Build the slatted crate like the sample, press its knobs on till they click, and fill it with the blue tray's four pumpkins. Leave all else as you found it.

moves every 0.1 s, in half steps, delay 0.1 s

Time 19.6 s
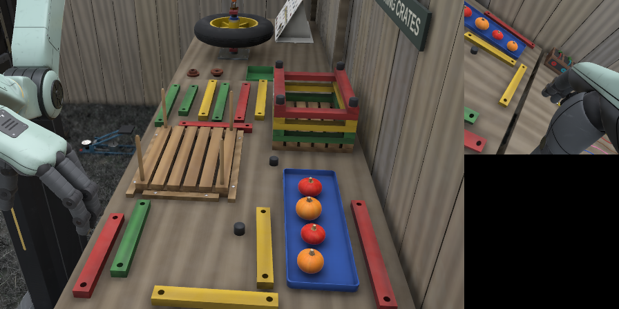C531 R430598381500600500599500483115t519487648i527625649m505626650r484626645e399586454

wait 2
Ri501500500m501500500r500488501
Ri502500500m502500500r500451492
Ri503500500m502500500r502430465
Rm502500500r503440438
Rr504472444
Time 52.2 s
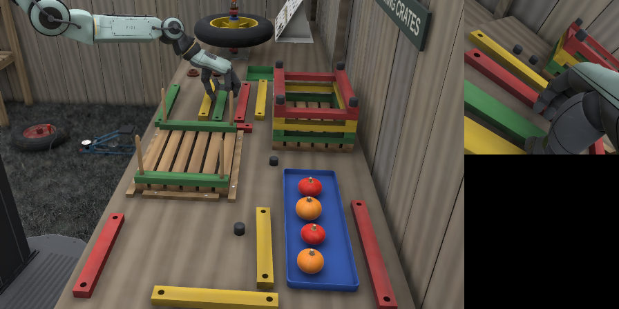C531 R489646591514599499599486492038t520528649i531585650m508585650r487548580e376572554

R498516500
R492510501
R484506500
R490504499t500498500
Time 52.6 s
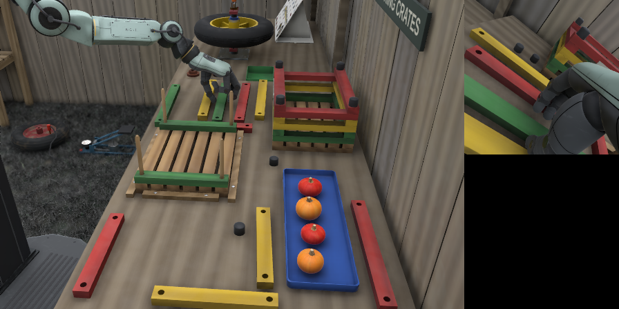C531 R487648592514599499599486492037t519529649i531585650m508585650r487548580e374572554

R504498501500500502500t500498500
R510504499502500514500
R512514500502500527500
R508516499501500522500
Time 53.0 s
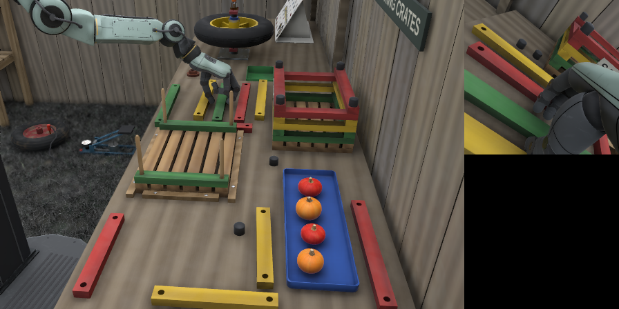C531 R488649591507600500599493492039t519527649i531585650m508585650r487548580e377571555

R502512500
hold
hold
Rt500501500
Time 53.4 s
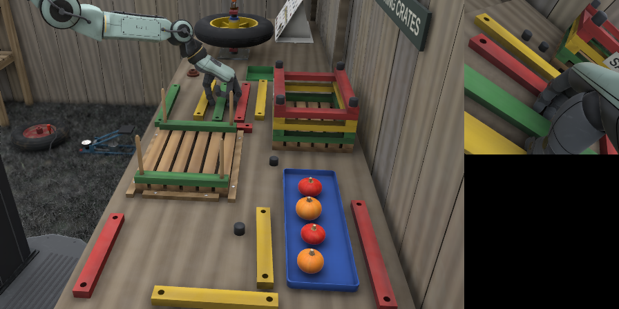C531 R488651591500600500600500492039t519527649i531585650m508585650r487548580e383568556

R502502500
hold
hold
Rt500502500i500498500m500498500
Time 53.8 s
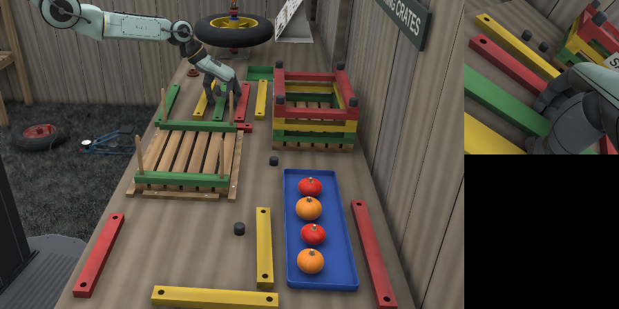C531 R488651592500600500600500492038t519527649i531585650m508585650r487548580e383567556

Rt500505500i500494500m500495500
hold
Rt500505500i500494500m500495500
Rt500505500i500494500m500495500
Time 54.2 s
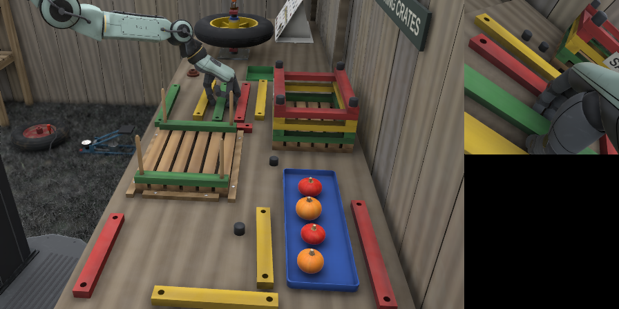C531 R488651592500600500600500492029t519531649i531579650m508580650r487548580e383567556

Rt500505500m500495500
Rt501507498i499496499m500497499
Rt502521494i498491497m499492496r500501497
R500498498t503531489i498486495m499488494r500500496
R499482496t503528491
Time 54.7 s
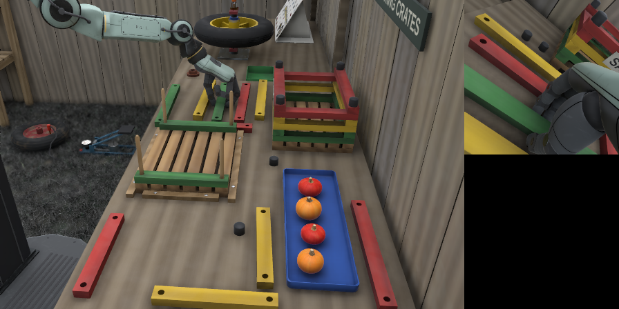C531 R488651592500600500600500492025t519533649i531577650m508577650r487549578e383567556

R495462489t503528491i498485495m500487495r500500497
R488450470r500500497
R477446450t503526492i498486496m499488496r500500497
R469444431t502525492i498487496r500501497
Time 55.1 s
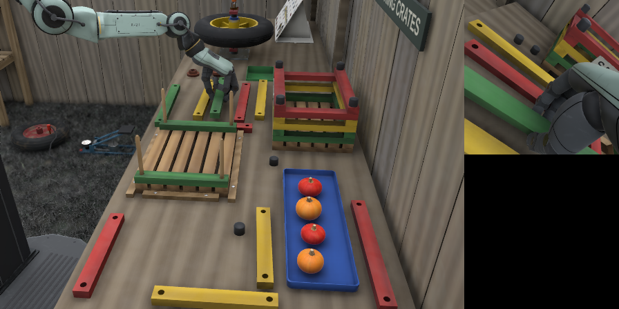C531 R485642585500600500600500492024t519534649i531577650m508577650r487549573e375572551

R465446416m499489496r500501497
R462450410t502523493r500501497
R462454408i499488496m500490496r500501497
R463460406t502522493
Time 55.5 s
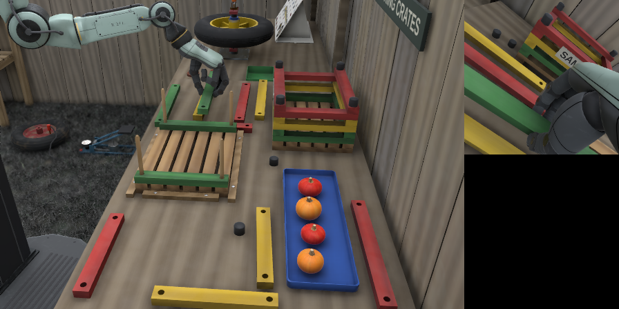C531 R478631569501600500600499492024t519533649i530577650m508577650r487550570e366577544

R463462404500498502500t502522494r500501498
R463464402
R463466402
R463470402i498489497r499501499
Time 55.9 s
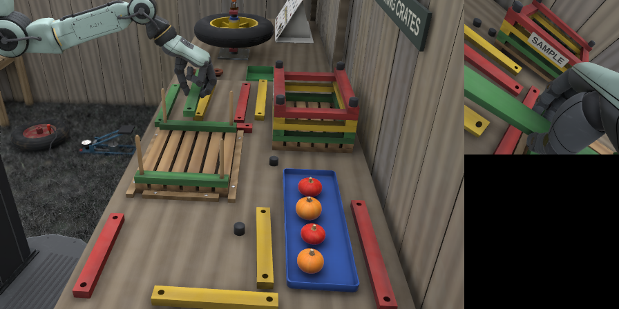C531 R470623548500600501600500493024t519533649i531576650m508577650r487551568e356580537

R463472402
R462472400
R464472400t502521494
R461474402
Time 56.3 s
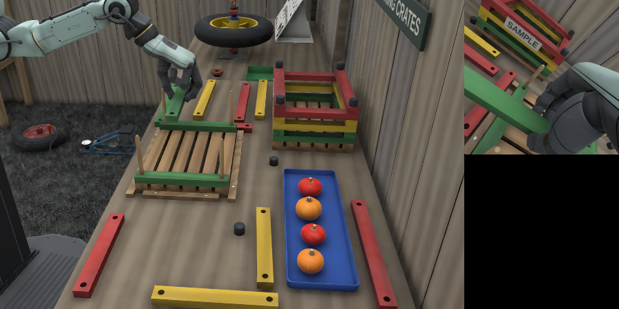C531 R460616523500600501600500493024t519533649i531577650m508577650r486552567e348582532

R461476402
R464478408
R467482419500502500500
R472490438
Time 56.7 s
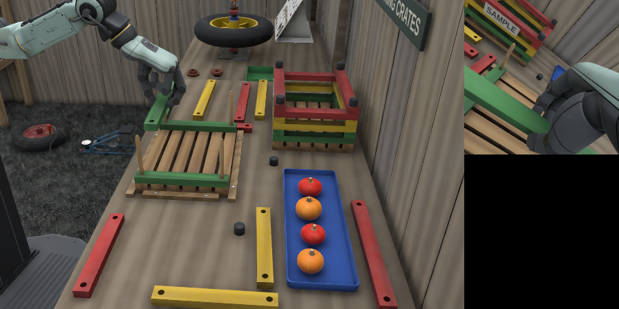C531 R452611503501600501600499492025t519533649i531576650m508577650r486552567e345582530

R482496459
R491498481
hold
R500500500
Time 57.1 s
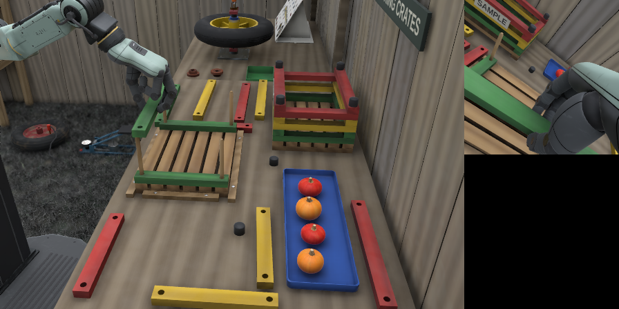C531 R449611498500600501600500492025t519533649i531576650m508577650r486552567e345582529

hold
R500500502
R492506511500502500500
R485510520
R485510522
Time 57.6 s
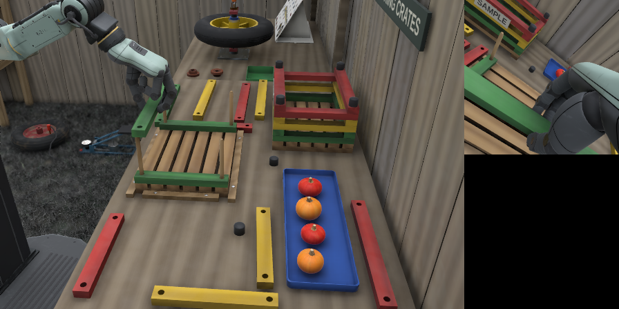C531 R449611499500600501600500491025t519533649i531576650m508577650r486552567e344582530

R492506515
R497508508
R500508500
R500512498
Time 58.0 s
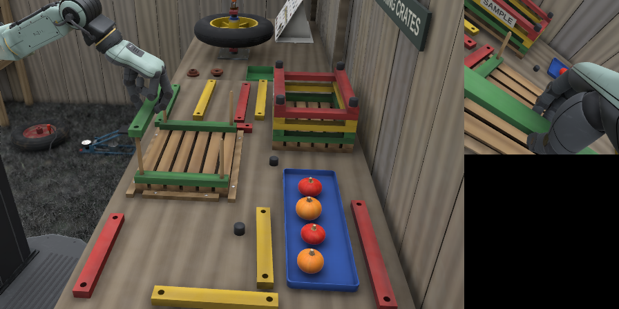C531 R447613502500600500600500491025t519533649i531576650m508577650r486552567e341583531

R500516500
R498524502
R500532500
R500552500
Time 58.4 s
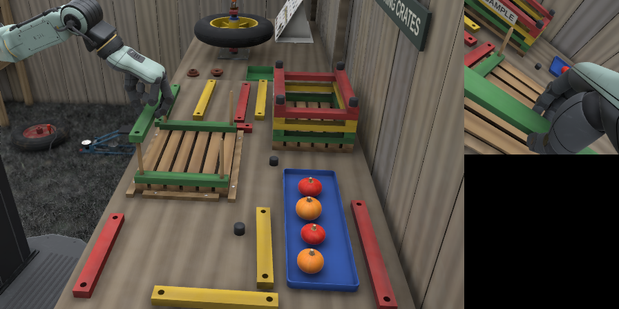C531 R447618502500600501600500491025t519533649i531576650m508577650r486552567e339583532

R500572500
R498576500
R500568500
R500552500
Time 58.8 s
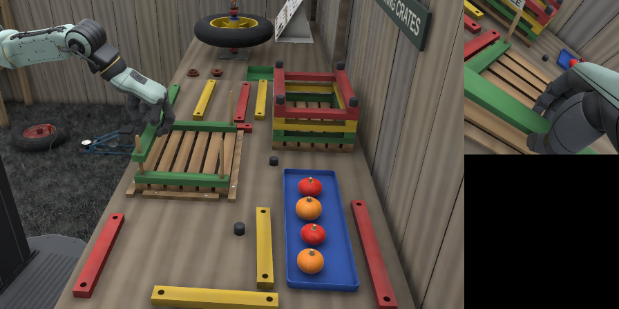C531 R447633502500600501600500491025t519533649i531576650m508577650r486552567e337583533

R498534502
R498516500500502498500
hold
hold
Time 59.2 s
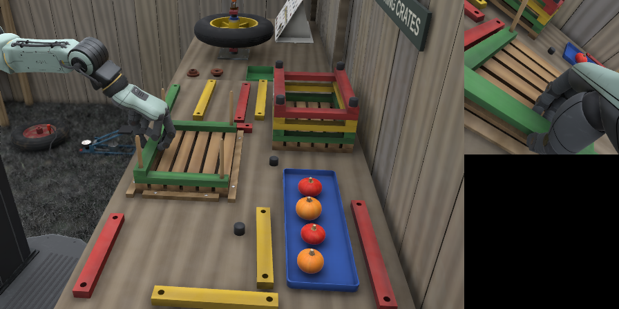C531 R447640502501600501600499491024t519533649i531576650m508577650r486552567e336583533

Rt502516496i499492498m499493498
R502502500t501506499i500497499m500497499
R500500500t500499500i500501500m501500500
R500496502m500501500
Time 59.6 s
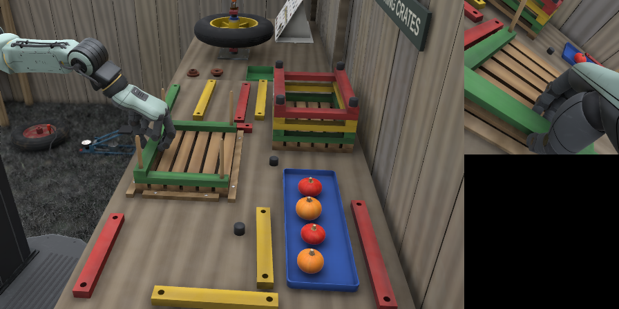C531 R447640502501600501600499491027t519532649i531577650m508578650r486552567e336583533

R500484512i500501500
R502468527t500500499i500501500m500501500
R503462547t500498500i500503500m500503500
R505462565500498502500t500494500i500507500m500506500r500499503
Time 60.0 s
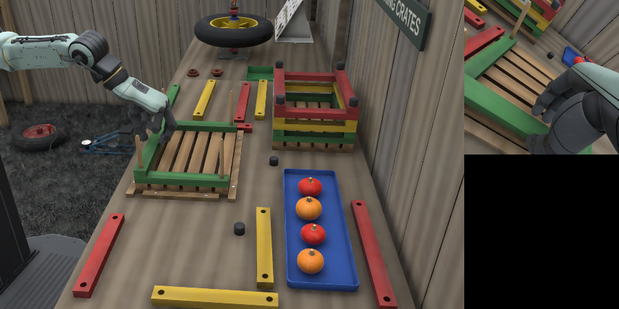C531 R447634508501600501600499490029t519531648i531579650m508579650r486552567e335583534

R505462579t500492500i500509499m500509499r500499506
R506462590500498500500t500495500m500506500r501499506
R504466598i500503500r501499507
R502472603m500501500r500499506
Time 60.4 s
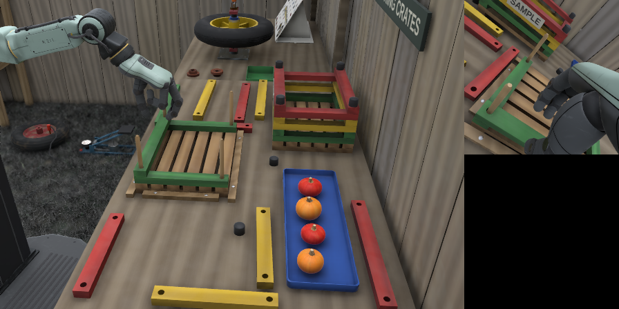C531 R448626527501600500600499492044t519524649i531588650m508587650r487550574e333583535

R501480607502498500500r500498505
R499488609r500499503
R497502609r500499502
R495518606500498500500
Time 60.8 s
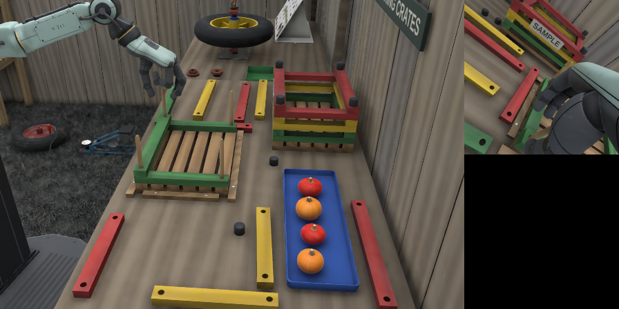C531 R448623548501600500600499492045t519524649i531588650m508588650r487549579e334583535

R494532602
R492542598502498500500
R491548590
R490550583
